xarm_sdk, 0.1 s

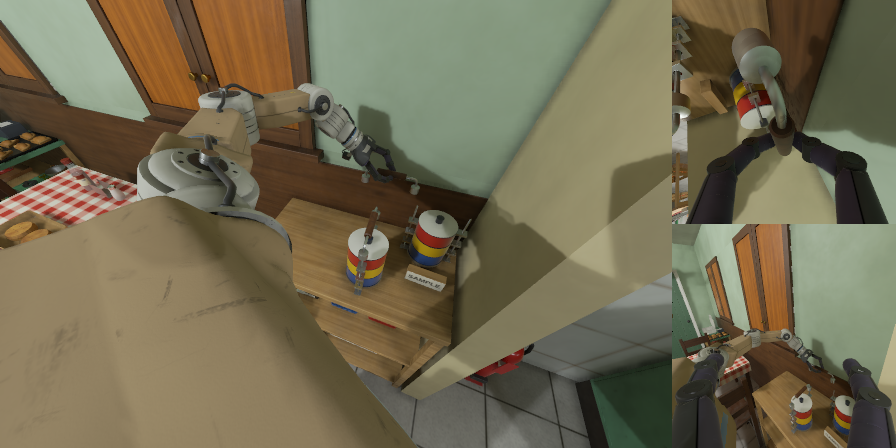R 277 20 1482, 5 99 -10, 99 -6 -12, 126, tips 0 -74 146, 0 74 147. L 498 506 1073, 63 -40 -66, 74 58 35, 13, tips 0 15 145, 0 -15 145. Base. Head 60 47. Camera 56 72 1487, 34 59 -73, 87 -50 0
right.set_servo_cartesian([277.2, 19.9, 1481.9, -130.5, -80.8, 37.5])
right.set_gripper_position(850)
right.move_thumb(0.0, -74.4, 146.1)
right.move_index(0.0, 73.6, 146.7)
left.set_servo_cartesian([498.5, 506.4, 1073.3, 152.0, 41.6, 108.6])
left.set_gripper_position(86)
left.move_thumb(0.0, 14.7, 144.5)
left.move_index(0.0, -14.7, 145.3)
base.move(0.0, 0.0, 0.0)
head.move(59.9, 46.7)

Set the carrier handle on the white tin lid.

right.set_servo_cartesian([277.3, 19.7, 1481.9, -130.6, -80.8, 37.6])
left.set_servo_cartesian([517.4, 466.2, 1104.5, 152.1, 41.8, 108.4])
left.set_gripper_position(2)
left.move_thumb(0.0, -11.6, 129.5)
left.move_index(0.0, 23.6, 121.0)
head.move(59.7, 46.6)
